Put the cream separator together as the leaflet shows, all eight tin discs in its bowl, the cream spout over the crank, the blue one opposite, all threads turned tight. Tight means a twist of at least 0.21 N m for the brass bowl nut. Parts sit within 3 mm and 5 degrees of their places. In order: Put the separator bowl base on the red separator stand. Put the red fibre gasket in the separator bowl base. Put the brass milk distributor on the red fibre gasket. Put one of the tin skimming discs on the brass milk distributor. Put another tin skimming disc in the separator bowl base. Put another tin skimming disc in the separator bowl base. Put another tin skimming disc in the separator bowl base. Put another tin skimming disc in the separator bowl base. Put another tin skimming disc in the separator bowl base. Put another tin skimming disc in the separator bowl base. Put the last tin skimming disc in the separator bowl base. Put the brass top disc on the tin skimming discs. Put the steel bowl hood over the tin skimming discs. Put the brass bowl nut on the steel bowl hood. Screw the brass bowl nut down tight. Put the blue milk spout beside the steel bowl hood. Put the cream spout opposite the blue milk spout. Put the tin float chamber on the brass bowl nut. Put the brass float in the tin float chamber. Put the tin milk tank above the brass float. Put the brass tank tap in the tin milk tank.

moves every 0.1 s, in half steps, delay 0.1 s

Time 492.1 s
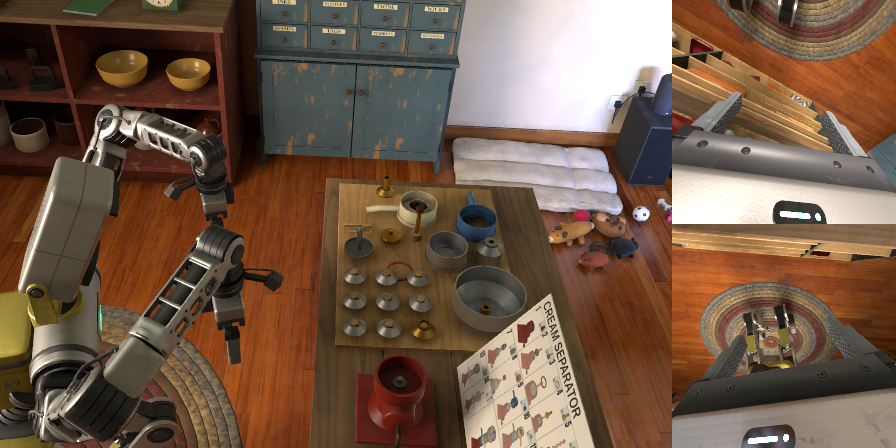C541 R457737446500600500527500404110e422704388 L439751531500600500473500596110e381710573

hold
L497506504
L490514510
L482532521
L474550529500498500500
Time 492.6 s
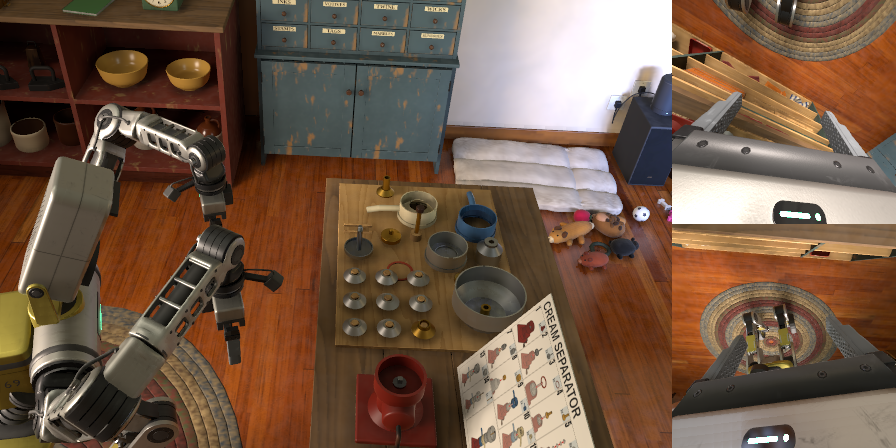C541 R457737446500600500527500404110e422704388 L437754533500600500473500596110e381711575

L466568538
L461582543500496500460e458542549
L456592546500494500460e454548548
L456592548500494500460e454556548
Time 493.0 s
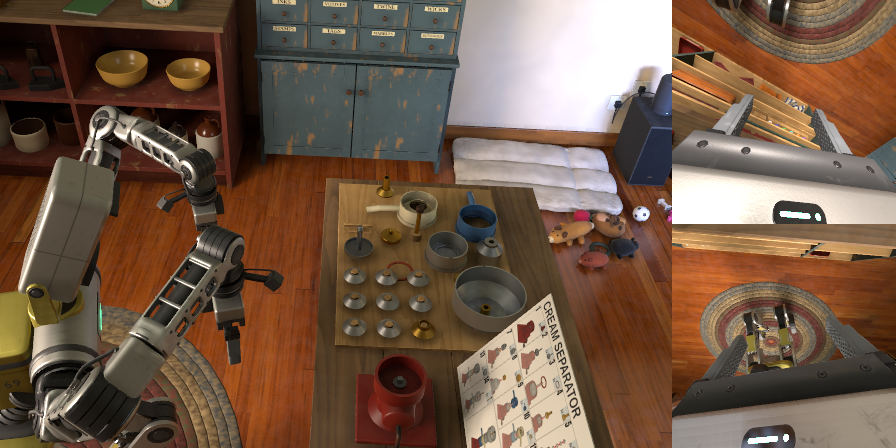C541 R457737446500600500527500404110e422705388 L430769541500600500471500596070e374718584

L455590550500494500466e455572550
L453588552500492500500e454586548
L451586553500492500500e443590542
L448584555500490500500e437596532
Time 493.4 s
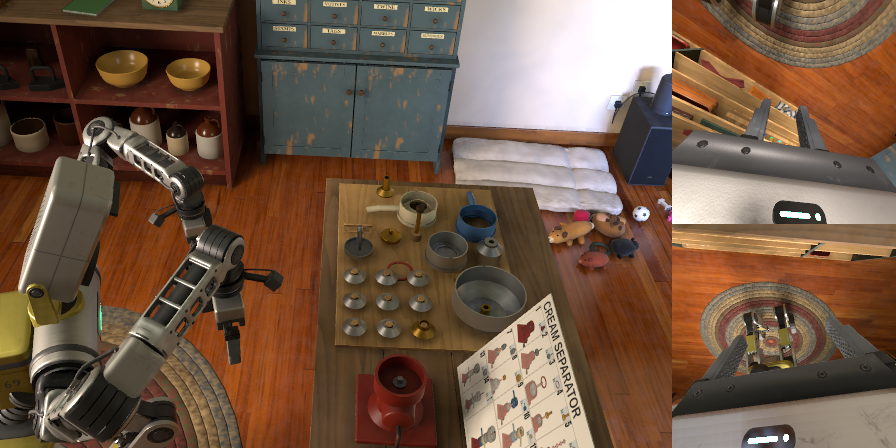C541 R457737446500600500527500404110e422704388 L420789552501600500466500594036e364733595

L448580557500490502500e430598523
L445578561502490502500e420600513
L442572564502488500500
L438566567500486500500
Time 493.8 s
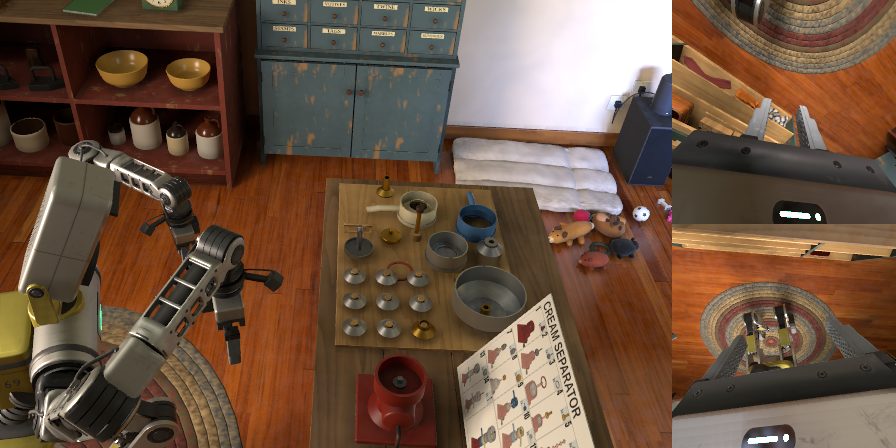C541 R457737446500600500527500404110e422704388 L408806565500600500459500591036e348754600

L435558571500486500500e398580468
L433550570502488500500e402560458
L438536567502490500500e415540457
L450526559502490500500e438532461
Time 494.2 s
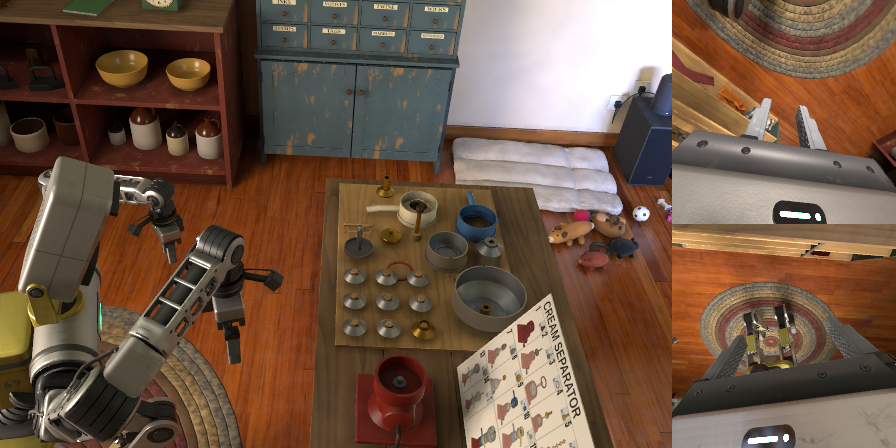C541 R457737446500600500527500404110e422704388 L395818579500600500451500587036e327772594

L465522542e460516474
L481522523500496500500e476506485
L492516509e491506492
L498508502e496502497
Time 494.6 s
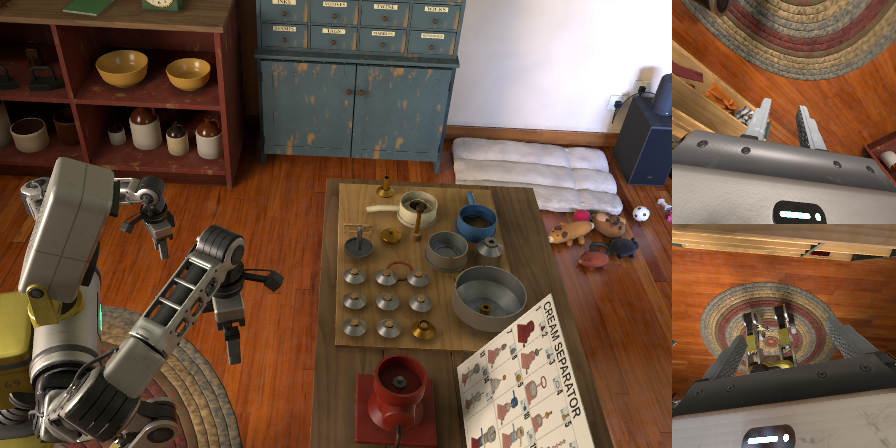C541 R457737446500600500526500404110e422705388 L388823587500600500447500585036e316776587

L500502500e500498500
Le502502500
hold
hold
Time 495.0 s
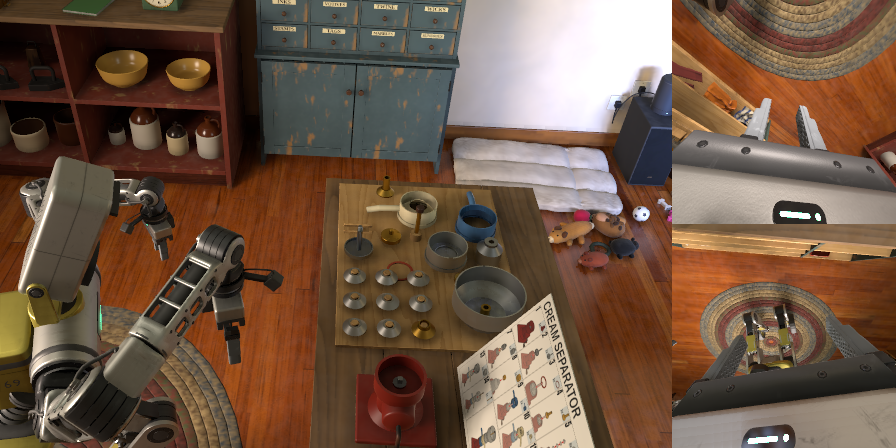C541 R457737446500600500527500404110e422704388 L388823587500600500447500585036e316777587

hold
R500498500 L500498500
R500490500e500490500 L500490500e502488502
R500480500e500480500 L500480500e502476502
R500470500e500470500 L500470500e500468500
R500462500e500462500 L500462500e500464500
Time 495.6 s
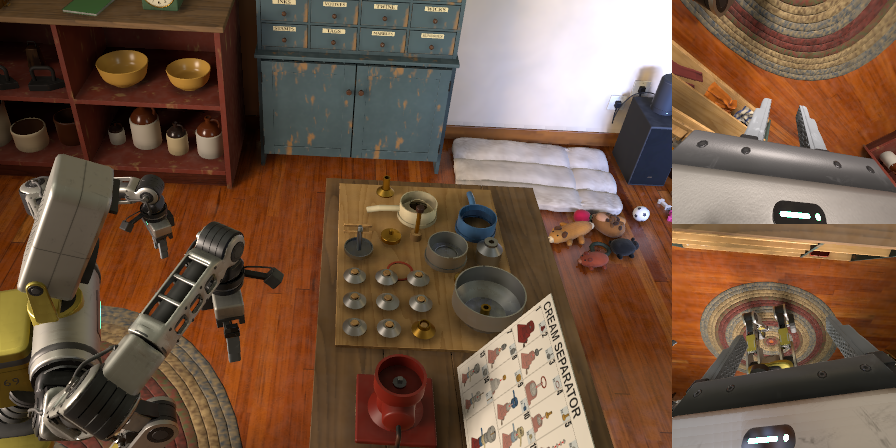C541 R457735446500600500527500404110e422702388 L388821587500600500447500585036e316775587

R500454500e500456502 L500454500e502458500
R500448500e499456504 L500448500e502456502
R500452500e500458502 L500452500e502458502
R500458500e500460500 L500458500e502460500
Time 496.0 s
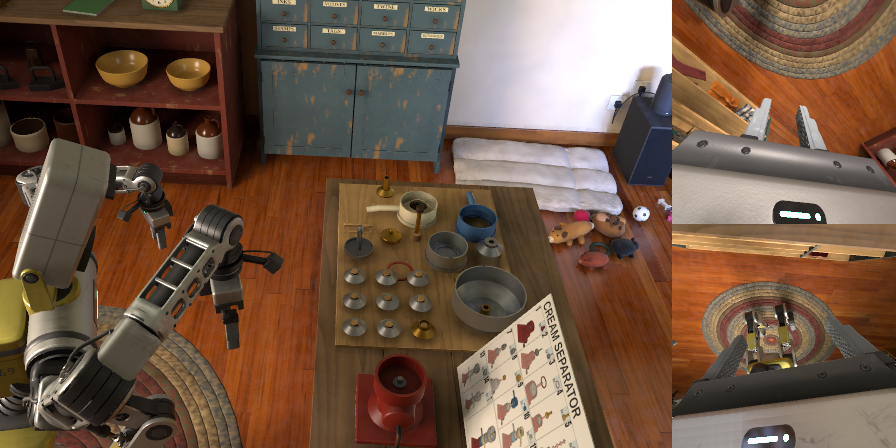C541 R457725446500600500526500404110e422694388 L388811587500600500447500585036e316766587

R500460500e500460500 L500460500e500460500
R500462500e500460498 L500462500e500460500
R500462500e500458498 L500462500e500458500
R500458500e500458498 L500458500e500456500
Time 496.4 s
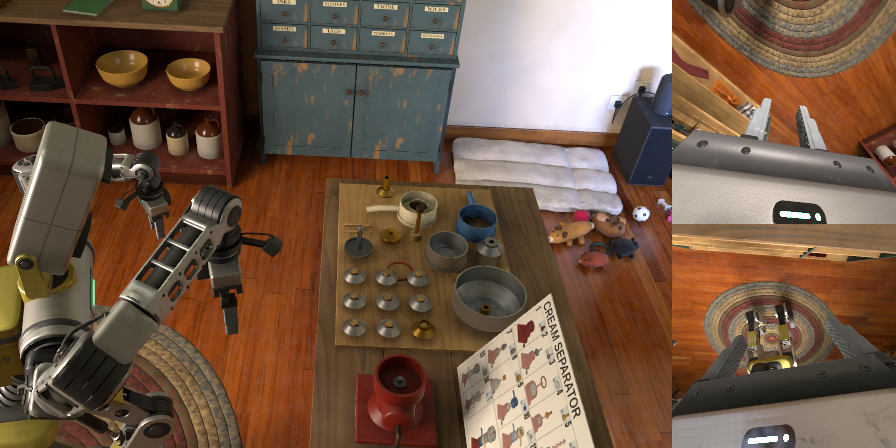C541 R457716446500600500527500404110e422685388 L388802587500600500447500585036e316757587

R500456500e500458500 L500456500e500456500
R500458500e500458500 L500458500e500458500
R500458500e500458500 L500458500e502458500
R500460500e500458500 L500460500e500458500
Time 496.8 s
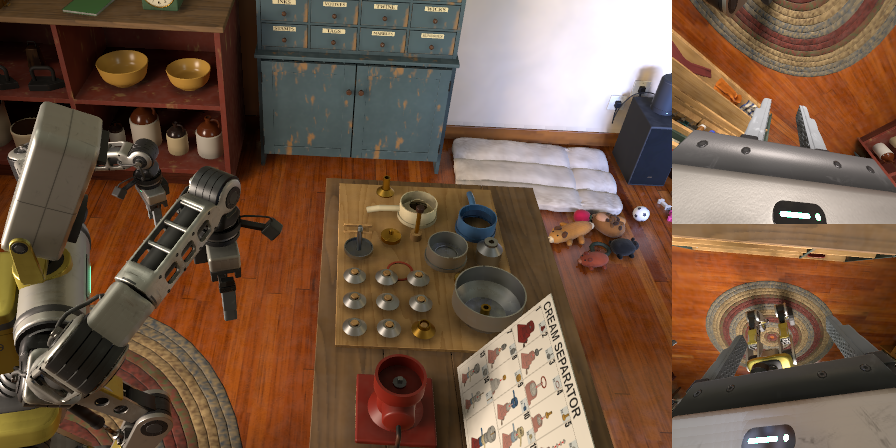C541 R457707446500600500527500404110e422676388 L388793587500600500447500585036e316748587

R500458500e500458500 L500458500e500458500
R500460500e500458498 L500460500e500458500
R500456500e500456500 L500456500e500458500
R500456500e500456500 L500456500e500456500
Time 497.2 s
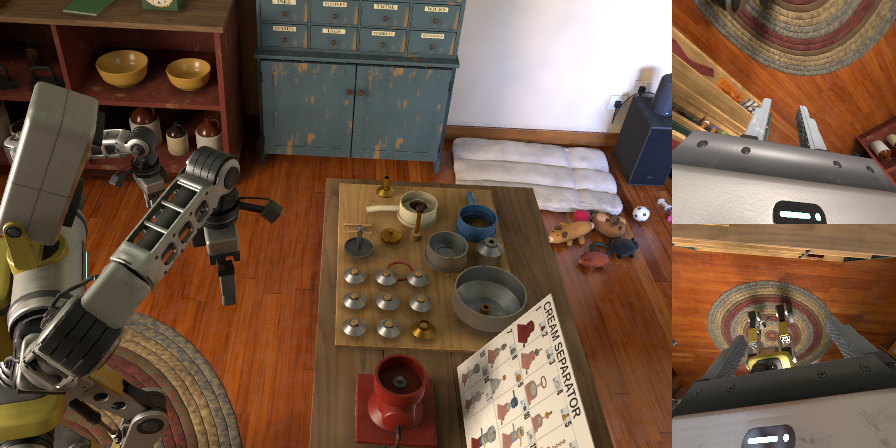C541 R457698446500600500527500404110e422667388 L388784587500600500447500585036e316739587

R500456500e500456500 L500456500e500456500
R500456500e500456500 L500456500e500456500
R500458500e500458500 L500458500e500456500
R500460500e500458500 L500460500e500458500
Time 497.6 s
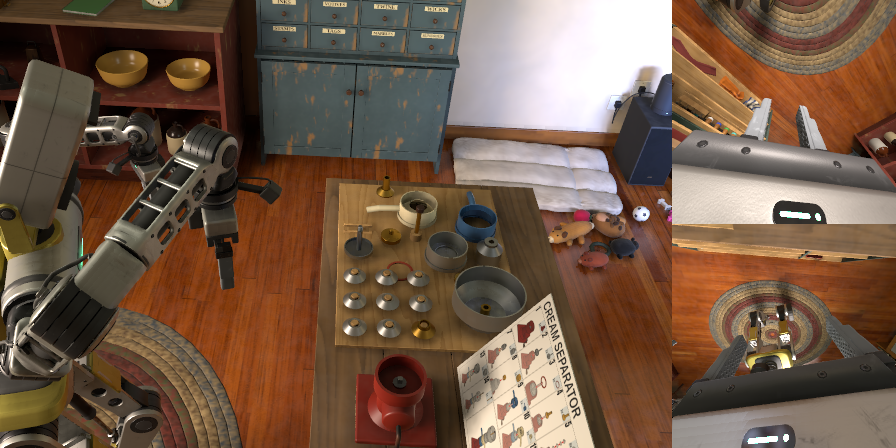C541 R457688446500600500527500404110e422657388 L388774587500600500447500585036e316730587

R500460500e500458500 L500460500e500458500
R500460500e500458498 L500460500e500458500
R500466500e501460496 L500466500e500458500
R500476500e501466496 L500474500e500464500
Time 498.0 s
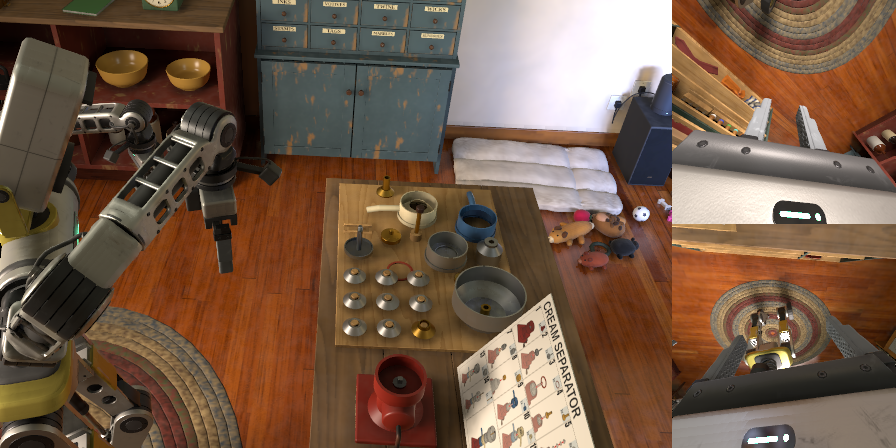C541 R457680446500600500527500404110e422648388 L388766587500600500447500585036e316721587

R500486500e500480498 L500486500e500480500
hold
L500498500
R500498500
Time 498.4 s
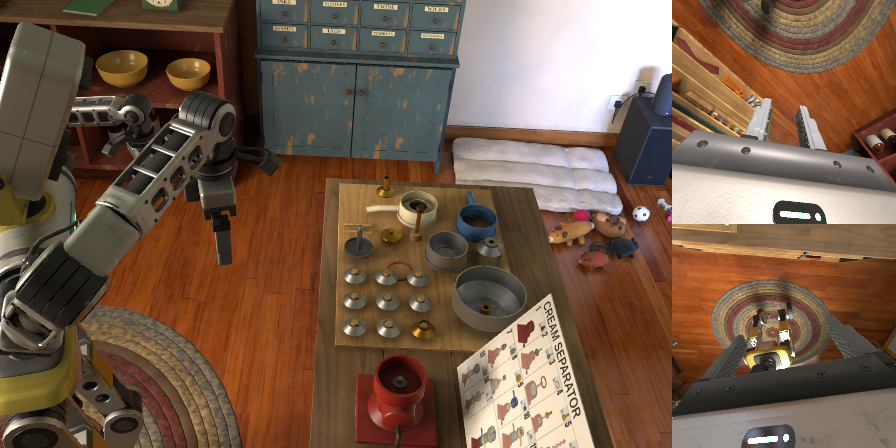C541 R457676446500600500527500404110e422644388 L388762587500600500447500585036e316716587

hold
hold
B501500502
B508500509
B519500521
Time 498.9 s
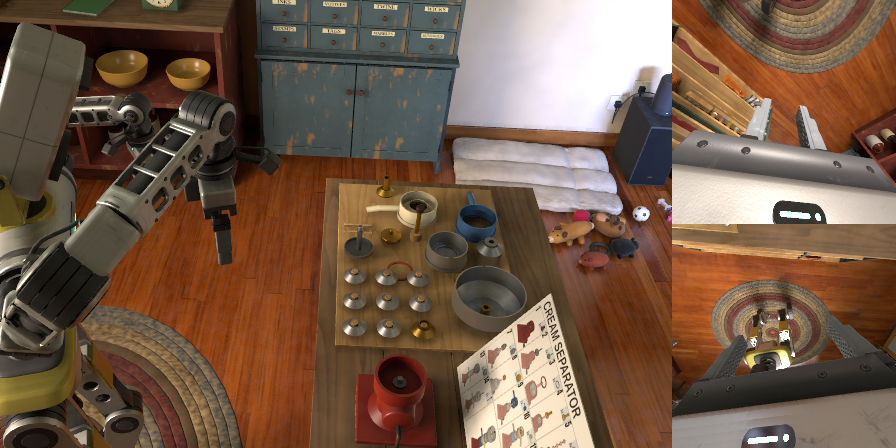C541 R458676447500600500527500404110e422644388 L388762587500600500446500584036e316716587

L502500502 B531501535
R507502504 L502502502 B542502548
B551503558
B558503566
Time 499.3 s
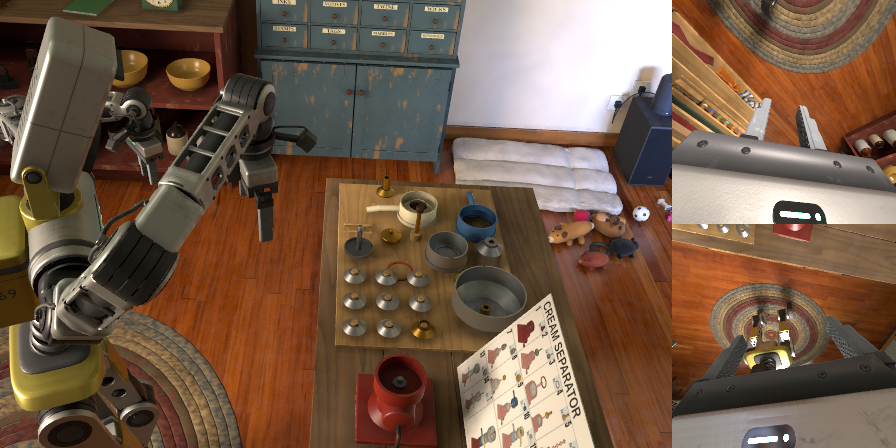C541 R473676463500600500538500407110e441644398 L387762594500600500437500578036e316716586

R501500503 B563504572
R501500503 L500500500 B565505576
B566505576
L497500501 B564504573
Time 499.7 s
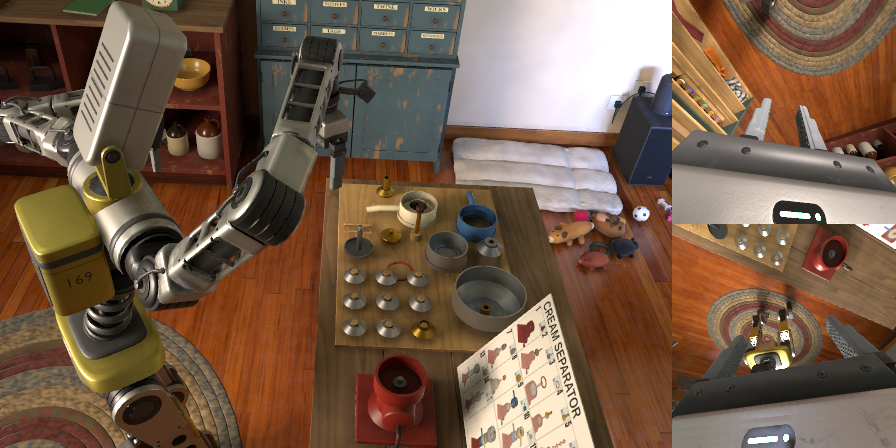C541 R497676498500600500557500418110e478644426 L385762607500600500422500562036e317716584

B560504568
B553503562
B545503553
L500500500 B535502541
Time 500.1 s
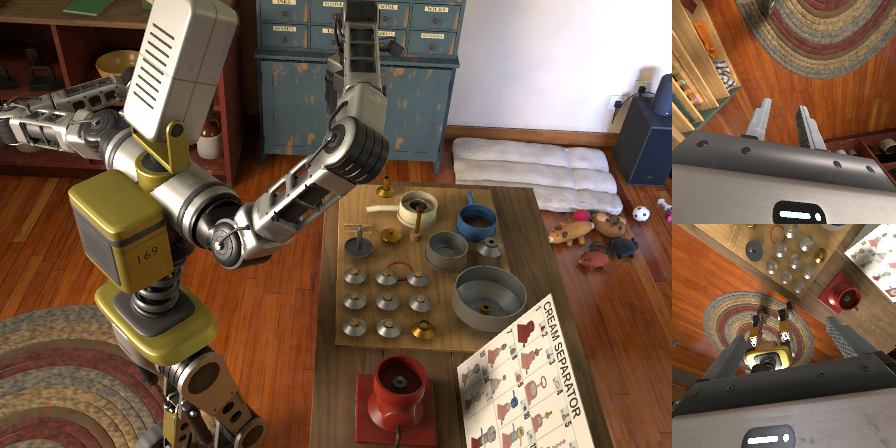C541 R512676534500600500572500431110e509644461 L380762619500600500411500546036e319716582

R498498496 B524501528
B512500514
R499498493 L500498497 B503500502
B499500492
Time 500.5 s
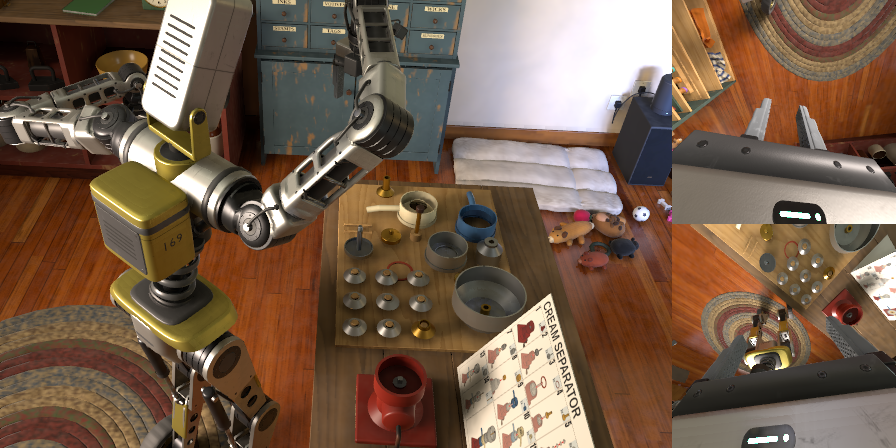C541 R516676547500600500577500436110e520644479 L378762623500600500408500539036e319716582

B499500485
B500500478
L501500501 B501500471
B501500464
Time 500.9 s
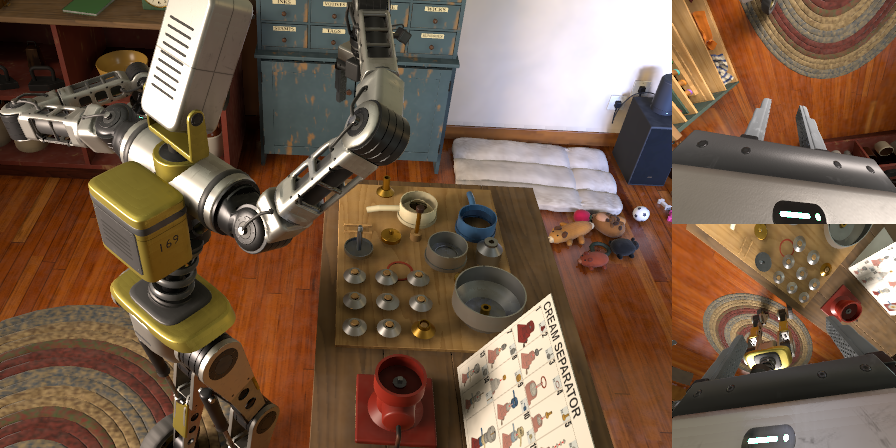C541 R517676542500600500573500432110e518644474 L384762625500600500410500544036e322716586

B500500458
R501500498 L502500501 B500500452
B500500446
B500500440
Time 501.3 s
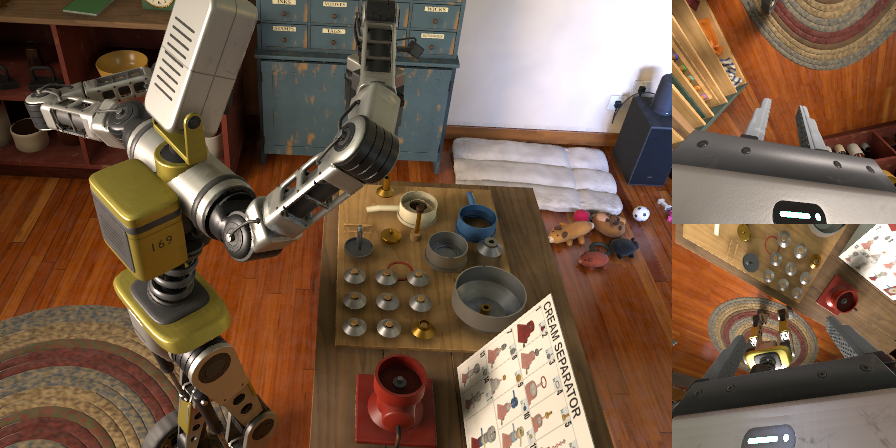C541 R521676529500600500564500423110e513644462 L400762629500600500417500555036e332716598

L501500498 B500500435
B500500430
B500500426
L500500500500502500500 B500500423
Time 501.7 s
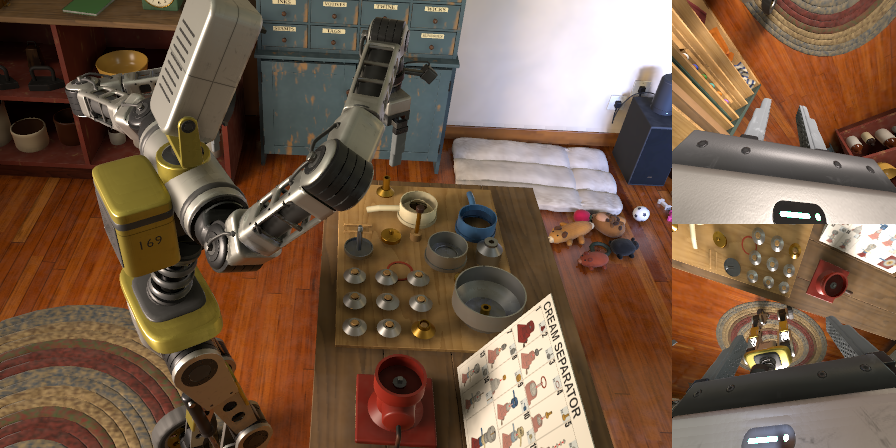C541 R523676509500600500547500412110e503644446 L424762631500600500429500571036e351716613

B500500420
B500500418
B500500416
B500500415
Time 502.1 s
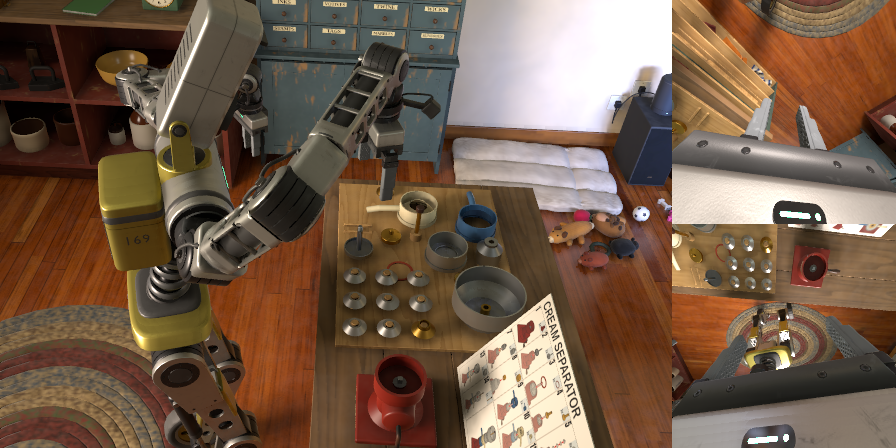C541 R519676485500600500525500403110e485644428 L453762627500600500449500586036e377716627

L502498500 B500500414
R498500498 B500500415
L500500500 B500500416
R500500500 B500500417
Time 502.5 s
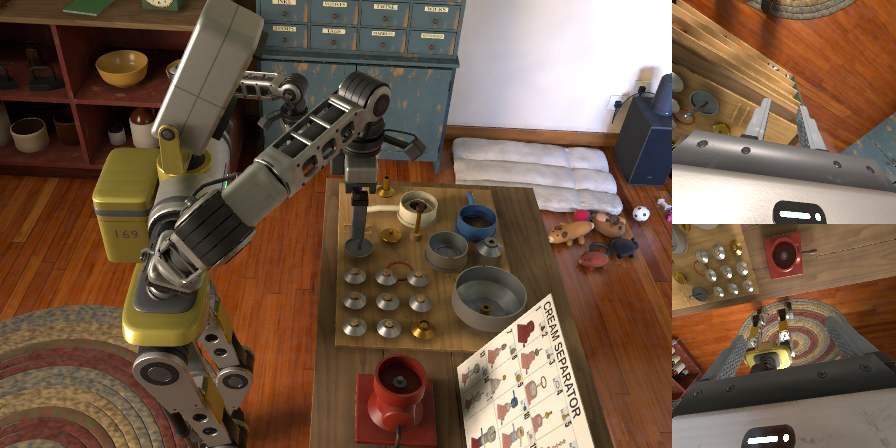C541 R510676460500600500499500400110e463644415 L482762615500600500472500596036e409715635

B500500419
B500500422
B500500425
B500500429
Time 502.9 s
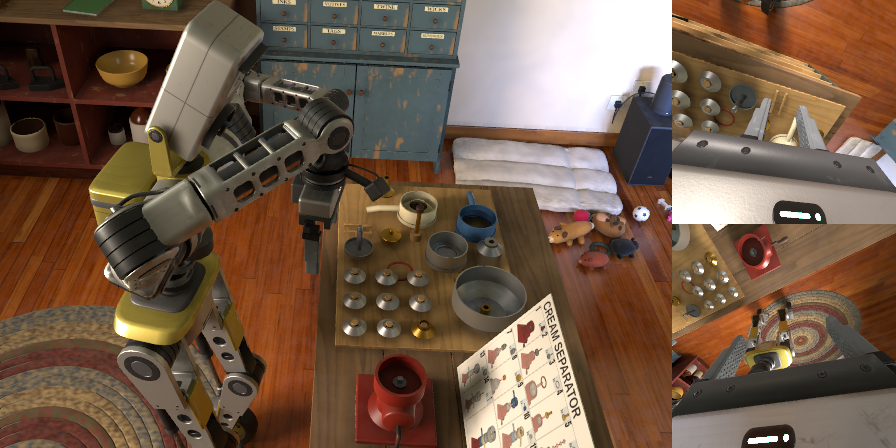C541 R496676441500600500476500403110e439644408 L505762598500600500496500600036e439715634

B500500434
B500500439
B500500443
B500500449
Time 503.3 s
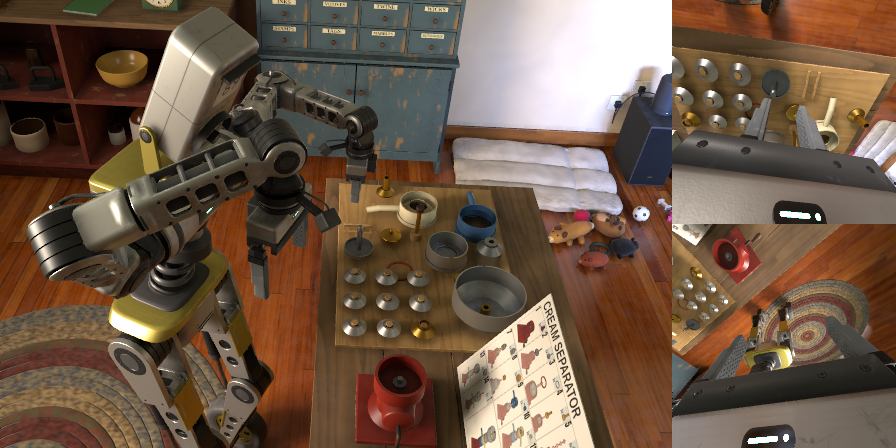C541 R481676428500600500457500410110e418644406 L520762580500600500515500599036e464715628

R501500502 B500500456
L499500503 B500500462
B500500469
B500500476
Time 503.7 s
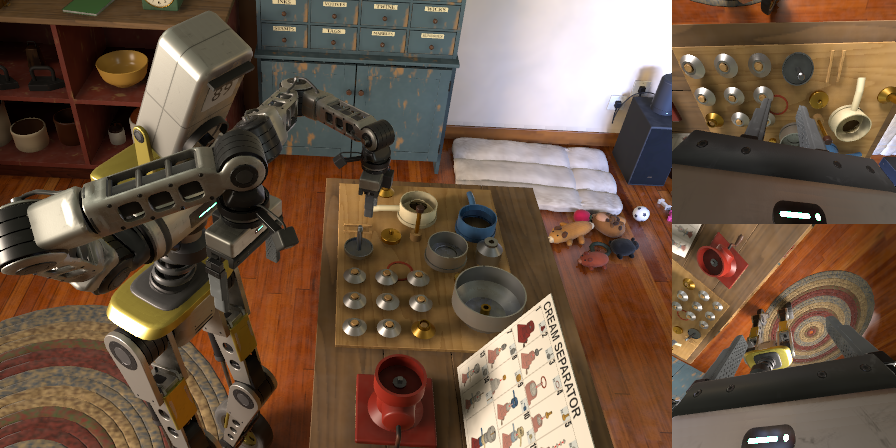C541 R470676421500600500446500416110e404644408 L529762567500600500528500596036e479716621

L500500500500498500500 B500500483
R501500502 L498500501 B500500490
hold
hold
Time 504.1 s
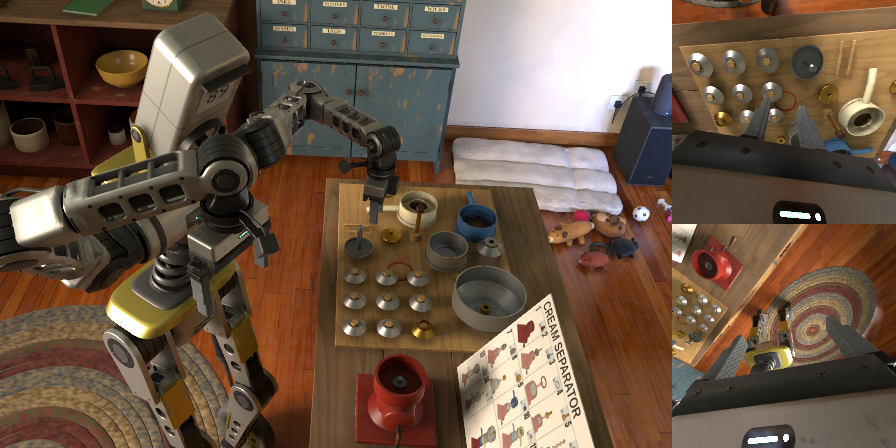C541 R466676419500600500443500418110e399644409 L531762562500600500531500595036e485716618

hold
hold
L496504508
L490508519500498500500
L481516534500496500500e455500511
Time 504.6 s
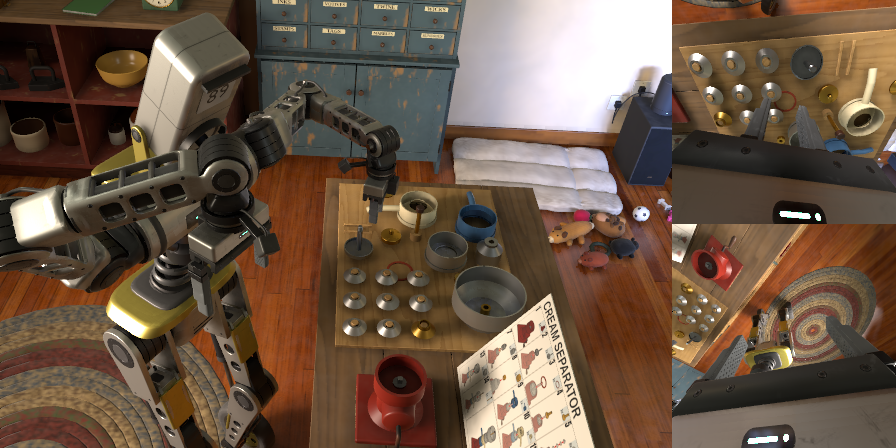C541 R467676419500600500443500418110e399644409 L530762563500600500531500595036e484716618

L474524547500494500500e438498512
L473534553500494500500
L474544550500494500500
L482554535500494500500
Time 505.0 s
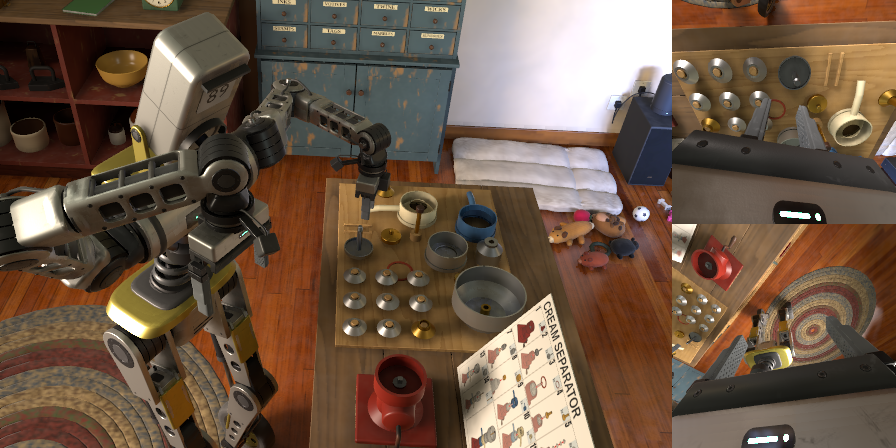C541 R466676419500600500443500418110e399644409 L526767572500600500528500596036e472716620

L491556518e479506499
L497544505e496506498
L500528500e502504499
L500514500
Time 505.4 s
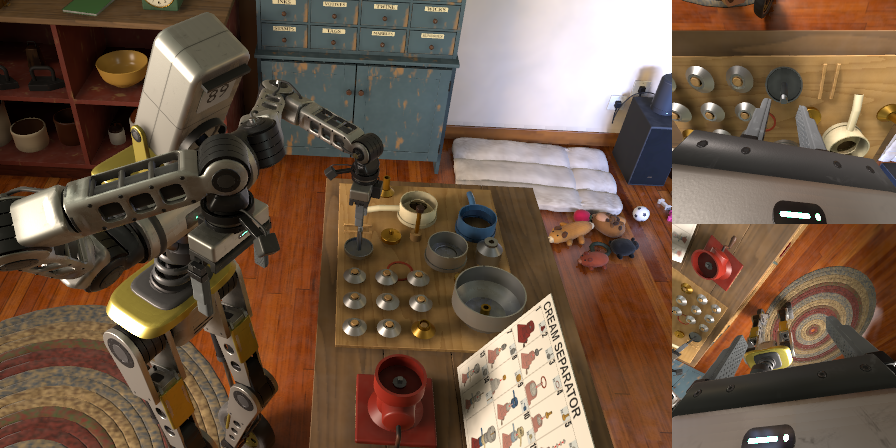C541 R467676419500600500443500418110e399644409 L523778577500600500525500597036e466717620

hold
hold
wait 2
L500508500
L502518499e510488502
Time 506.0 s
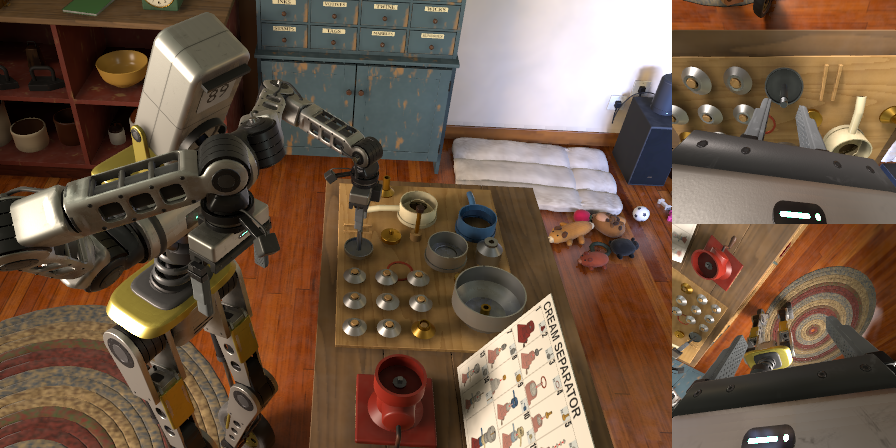C541 R466676419500600500443500418110e399644409 L523780577500600500525500597036e466717620

L500534500e518476503
L500546500e525472503
L501546502e528470503
L500538500e528476500
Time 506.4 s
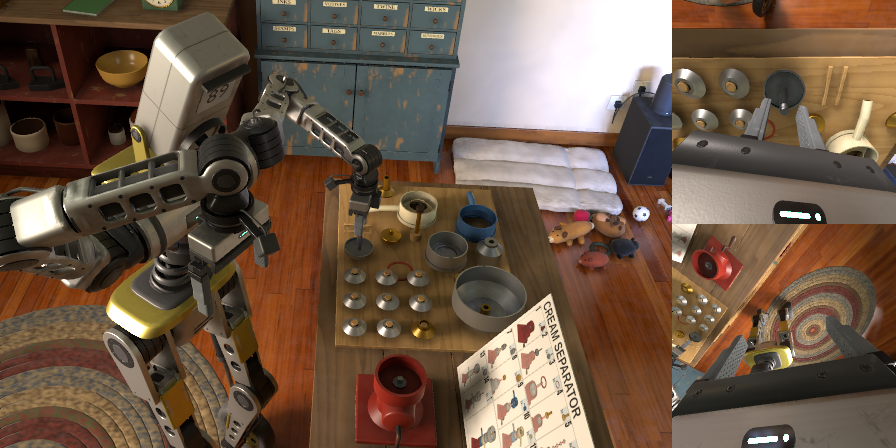C541 R466676419500600500443500418110e399644409 L523787577500600500525500597036e469713621

L500526500e523480499
L500514500e517484499
L500506500e507494499
L500502500
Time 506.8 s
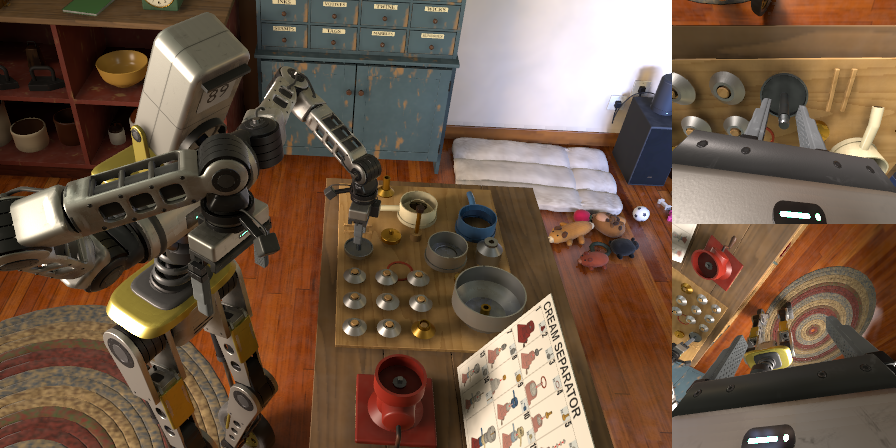C541 R466676419500600500443500418110e399644409 L523793577500600500525500597036e474709621

hold
L500500500500500500472
hold
hold
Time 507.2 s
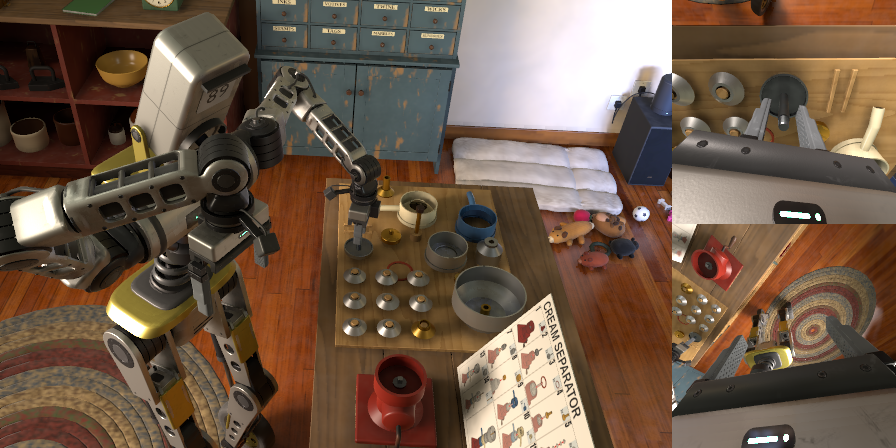C541 R466676419500600500443500418110e399644409 L523793577500600500525500597026e474709621

hold
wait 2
L500488500500500500504
L502472499
L501450492
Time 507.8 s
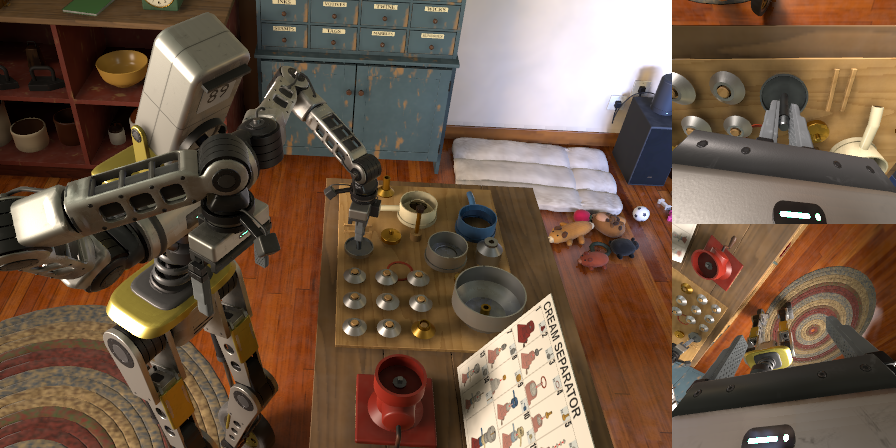C541 R467676419500600500443500418110e399644409 L523792577500600500525500597014e474709621

L502434477e494502499
L506430451
L510434424
L514446406
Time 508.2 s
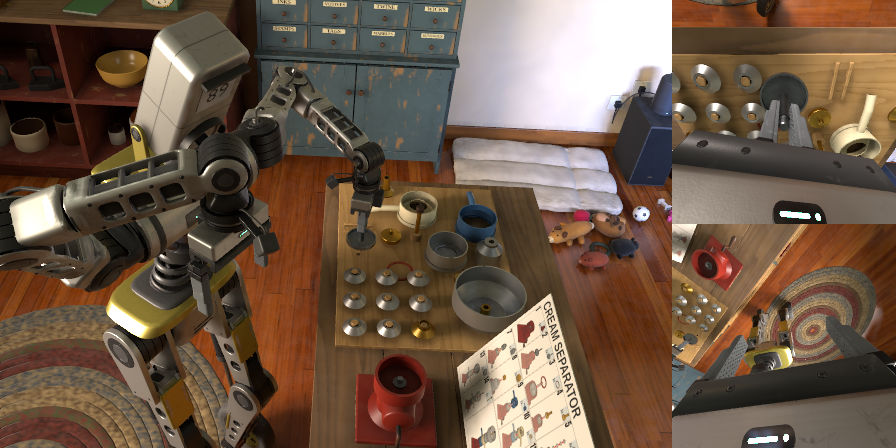C541 R466676419500600500443500418110e399643409 L524778569500600500525500597014e474708621

L515456398
L516464394
L516468394500502500500
L515472392
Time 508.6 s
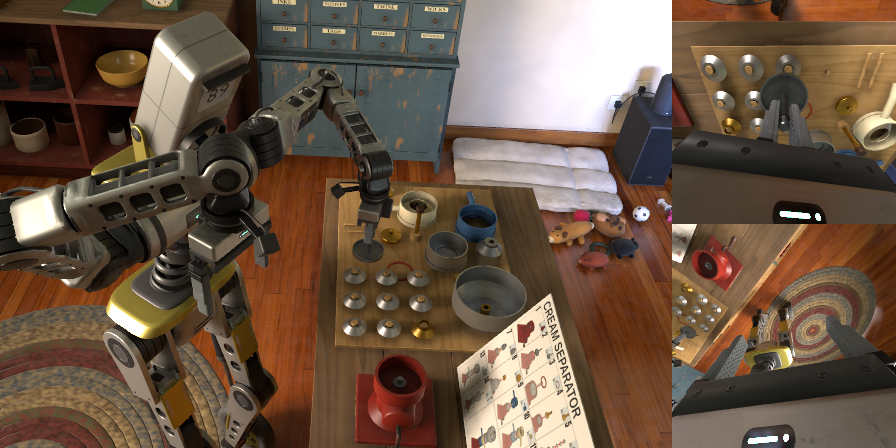C541 R467676419500600500443500418110e399643409 L527769548500600500526500597014e496705615

L515474392
L517476391
L517478391e584466403
L515480389e573464394
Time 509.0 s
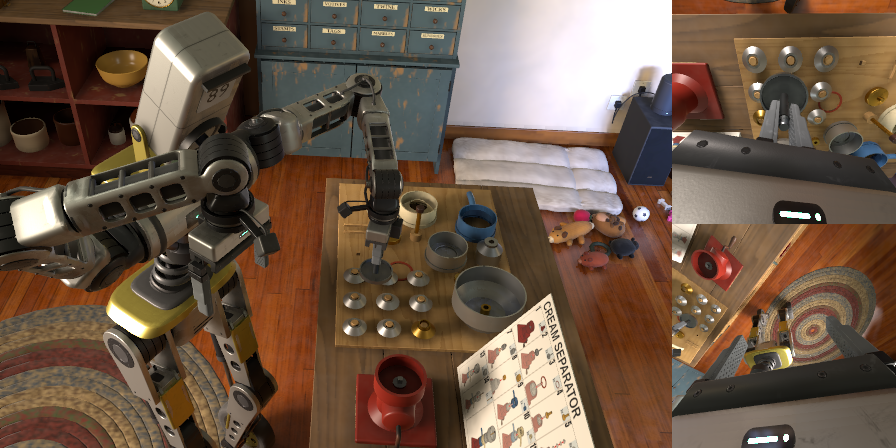C541 R467676419500600500443500418110e399643409 L531764524499600501526500597014e519699598

L515480389
L515480389499502498500
L515482392
L515484392
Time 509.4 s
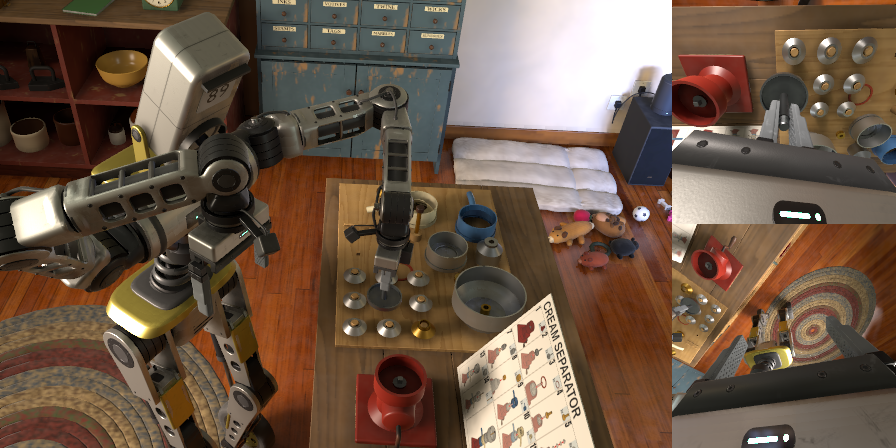C541 R467676419500600500443500418110e399643409 L534761501500600501527500596014e533693574

L514486391
L515488389e510486389
L517490391
L516494396499502498500
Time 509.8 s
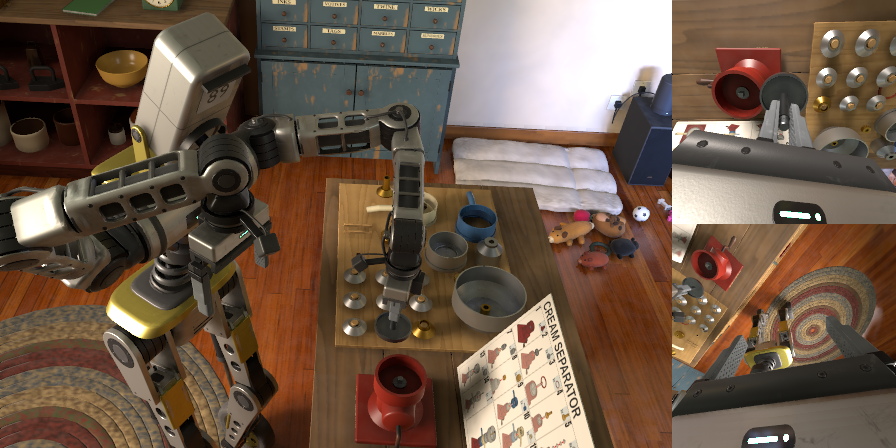C541 R467676419500600500443500418110e399644409 L537758477500600501527499596014e537690551

L512502405
L510514427
L508524452
L505530478
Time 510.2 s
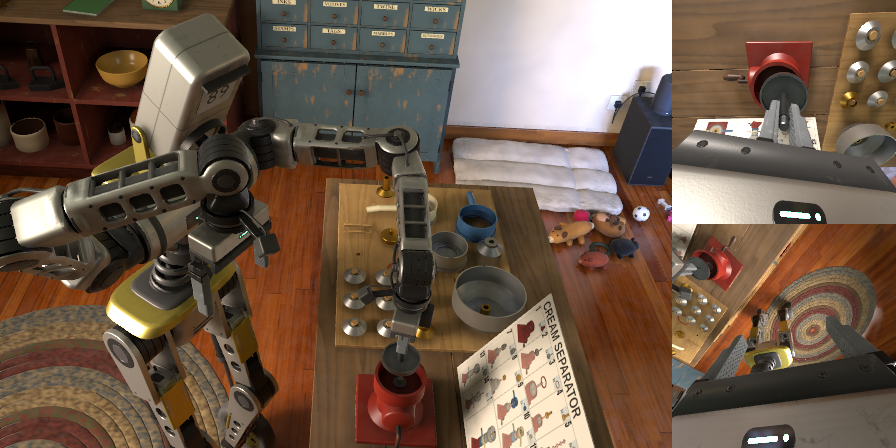C541 R467676419500600500443500418110e399644409 L540760459500600500527500596014e536692531

L503526495
L501516502
hold
hold
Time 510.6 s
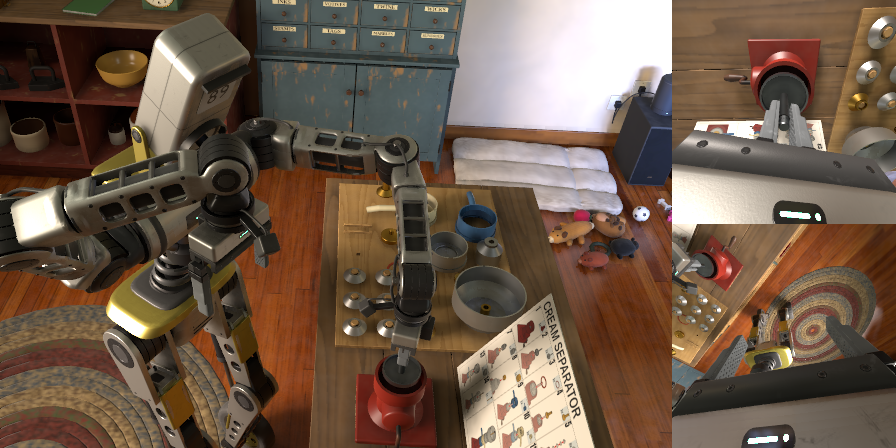C541 R467676419500600500443500418110e399644409 L540765457500600500527500596014e535695528

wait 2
L500498500
L500502500
L500506500
L500510500
L500510500
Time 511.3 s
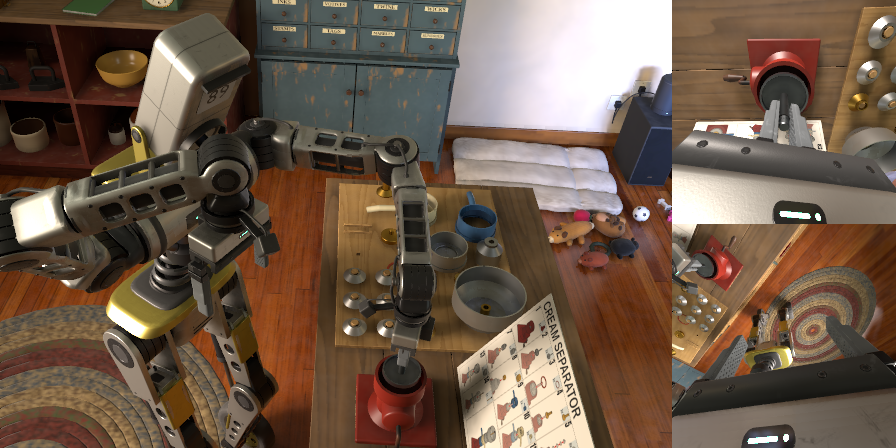C541 R467676419500600500443500418110e399644409 L540766457500600500527500596014e535695528

L500510500
L500510500
L500508500
hold
